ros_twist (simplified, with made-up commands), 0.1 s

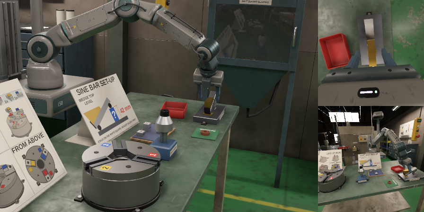R 712 187 101, 0 42 -91, 100 0 -1, 60. Base. Camera 1013 -1320 519, -31 90 -29, 94 33 4

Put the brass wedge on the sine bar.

twist: {linear: {x: -0.083, y: -0.023, z: 0.193}, angular: {x: 0.00, y: 0.00, z: 0.00}}
gripper: {position: 0.060}
cmd_vel: {linear: {x: 0.000, y: 0.000}, angular: {z: 0.00}}
